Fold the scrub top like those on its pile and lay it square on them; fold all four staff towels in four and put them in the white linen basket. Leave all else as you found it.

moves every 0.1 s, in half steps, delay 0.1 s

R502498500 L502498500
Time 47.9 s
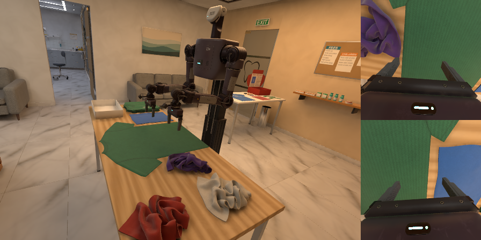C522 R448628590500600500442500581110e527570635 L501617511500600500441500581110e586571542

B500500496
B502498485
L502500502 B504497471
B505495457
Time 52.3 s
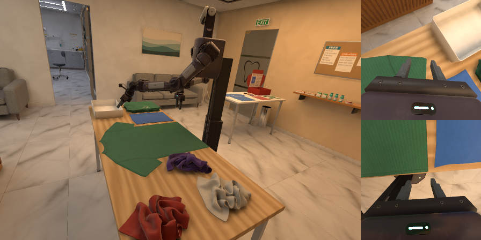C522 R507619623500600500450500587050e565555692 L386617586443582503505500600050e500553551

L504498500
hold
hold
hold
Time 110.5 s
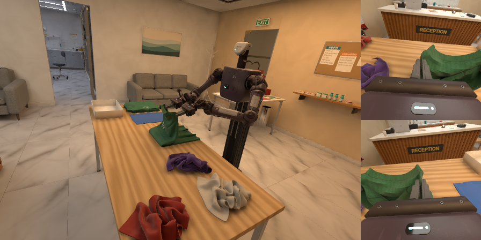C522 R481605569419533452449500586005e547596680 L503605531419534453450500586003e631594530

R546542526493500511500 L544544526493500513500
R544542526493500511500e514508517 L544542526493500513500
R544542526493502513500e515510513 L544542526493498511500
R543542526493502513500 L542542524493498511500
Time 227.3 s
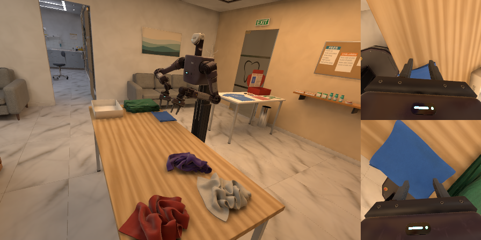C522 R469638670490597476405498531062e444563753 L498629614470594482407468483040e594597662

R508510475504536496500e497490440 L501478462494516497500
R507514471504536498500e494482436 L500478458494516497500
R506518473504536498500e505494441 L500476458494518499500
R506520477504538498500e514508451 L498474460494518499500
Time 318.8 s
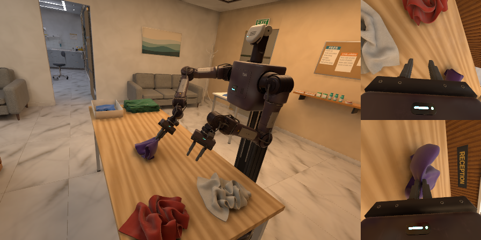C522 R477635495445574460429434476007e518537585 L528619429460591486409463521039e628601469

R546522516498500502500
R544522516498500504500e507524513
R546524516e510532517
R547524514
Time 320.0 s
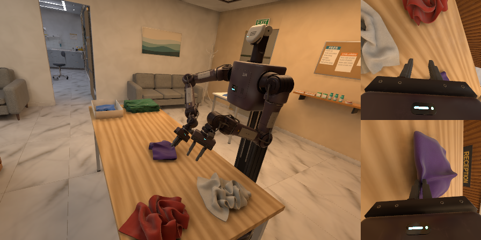C522 R502650503444573460430433476007e523550592 L528619429460591486409463521039e628601469

hold
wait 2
R502498498
hold
hold
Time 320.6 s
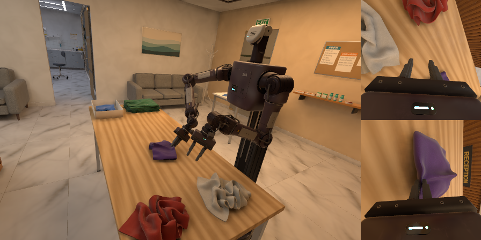C522 R502650503444573460430433476007e523550592 L528619429460591486409464521039e628601469

hold
hold
hold
R502498500500500500519
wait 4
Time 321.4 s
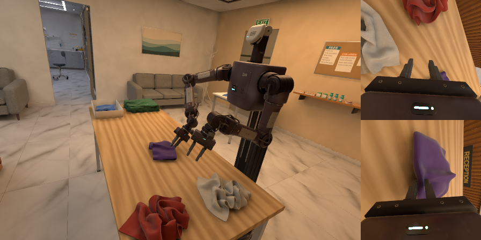C522 R502650503444573460429433476026e523550592 L528619429460591486409464521039e628601469

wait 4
R502498502
R508494503502500498500 L499500506500498500520
R519488506505502493500 L495502516504494498500
R527482510507504489500 L491504529506490495500
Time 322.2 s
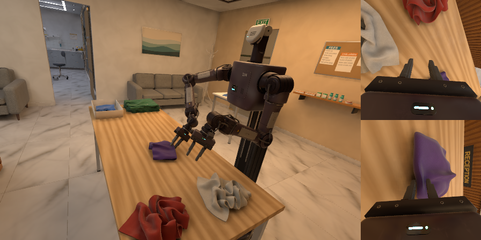C522 R503649503446575461428435476026e523550593 L527619430461591487409464519040e628601468

R529480511507504487500 L483506540508490495500
R519472514511504485534 L478508550510486495500
R506464518517504482500 L477512558509478491500
R488456527520506480500e496486496 L475514562511474489500
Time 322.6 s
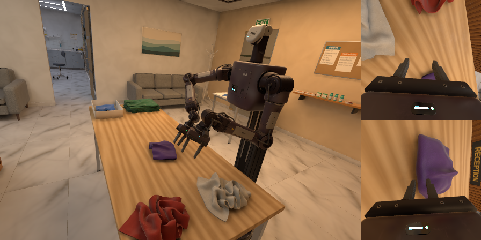C522 R507643507454583469420446473026e524549597 L522622441468594488405468506059e624601461

R479448538522508478500e489474493 L472518569513474489500
R474450546524508478500 L473520575513476489500
R472458551524508478500 L475518577513476489500
R472470549520506478500 L475516577511476491500
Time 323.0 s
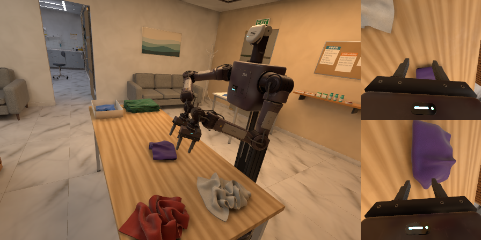C522 R502633516467593486411464470060e522543596 L516626457478597492404477484059e614600458

R472482545514502479500 L478516572507482491500
R468490541510500477500 L482516568505486491500
R465492537508500477500 L484516568507488493500
R472494529505500484500 L488512551506490495500
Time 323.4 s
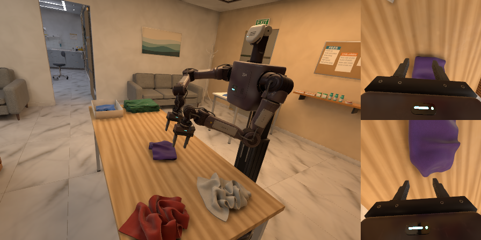C522 R496631524481598494407481469060e522540597 L511630470485599494405484472059e607598460

R487496513 L496504524
L502498504
hold
hold
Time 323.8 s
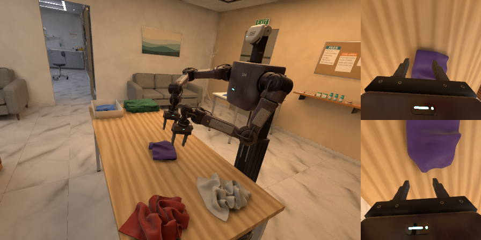C522 R493630527487599495406486468060e522539597 L510631475487599495406486469059e604597462

hold
R499514490502490500488 L497516506500504500488
R498526480502480500500 L491532515500510498500
R498530478502476498500 L489536515500512498500
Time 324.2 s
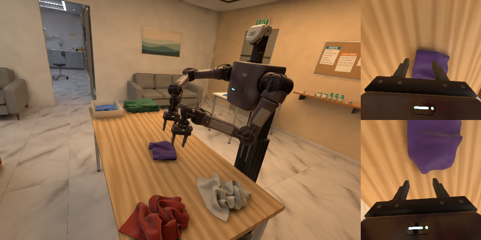C522 R492633525487599495409486462060e521540595 L509634477487599495405486472059e604597464

R498528480500474498500 L489532513502512500500
R498528482500474500500 L493532511502512500500
R499526486500476500500 L495532512500512500500
R499526488500476500500e496504478 L499530506500510500500
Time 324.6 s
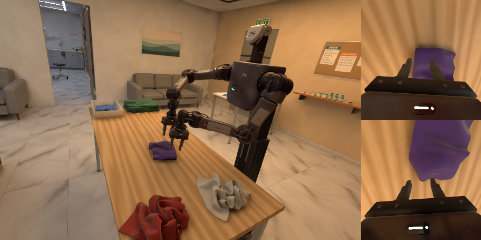C522 R491640521490599493418488445048e521543590 L507642480488599497403487481047e602597467

R499528492500476500500 L498528502500510500500
R497528494500486500500 L500528500
R500528496 L502526500
R500526496 L504524500
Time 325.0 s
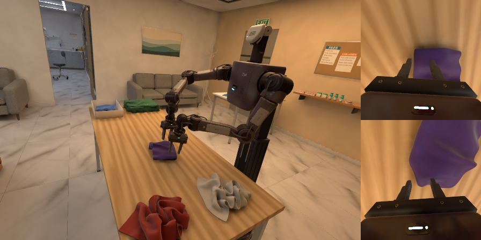C522 R490646520491599492424488436048e520545587 L506648480488599498402488485047e603597468

R500528498 L504524500
R502528498 L504524500
R502524498 L502520500
R502514500 L502512498500502500500
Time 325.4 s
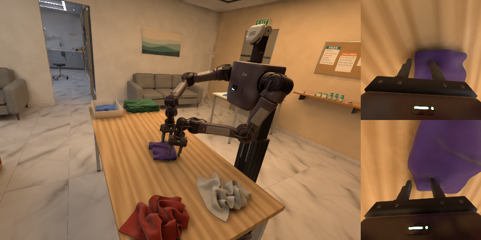C522 R490652520491599492424488436048e521548585 L506654480488599498402488485048e603597469

R502506500
hold
hold
R502508498 L502506500
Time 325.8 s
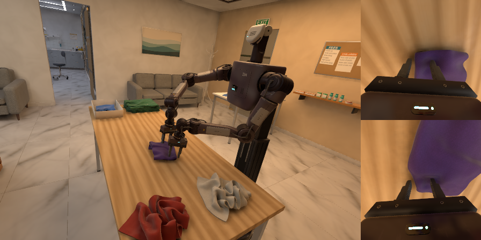C522 R490653520491599492424488436048e521548585 L506654480488599498402487486048e603597469

R502514500 L502510500
L502510498
R502508500
hold
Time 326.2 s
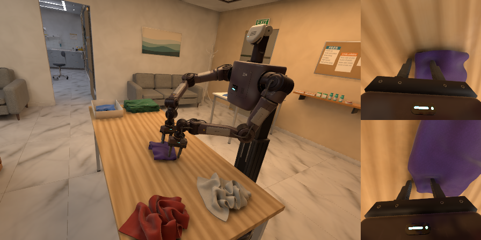C522 R490654519490599491424487436048e521549585 L506655480487599498402487486047e603597469

hold
R502510500502500498492 L504508498502500498492
R502510500502500500484 L504508498502500498484
R500508498 L500508498
R498508496504500498476 L496506496500500498476
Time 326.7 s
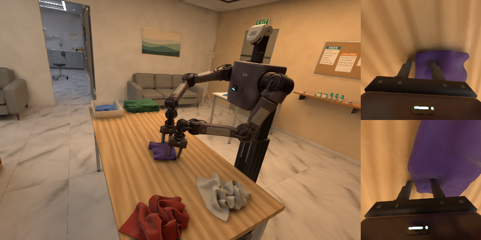C522 R490654519490599491424486436048e521549585 L506655480487599498402487486048e603597469

R500510498 L498508496
R502510500504498498490 L498508496500500496490
R500510498 L496508496
R498510496504500498491 L494510497500500498491
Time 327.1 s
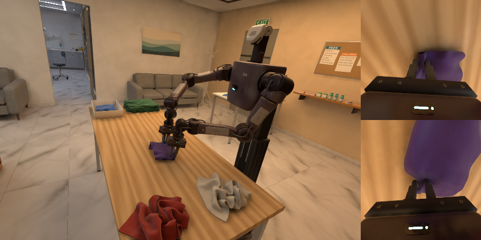C522 R488653518489599491424486436018e521549583 L504654480487599498402487486017e601596469

R498510496502500498491 L492508497500500498491
R497512494502500498494 L491510495500500498494
R495510494502500498494 L493510495500500500494
R495510494502500500495 L494510497500500500494
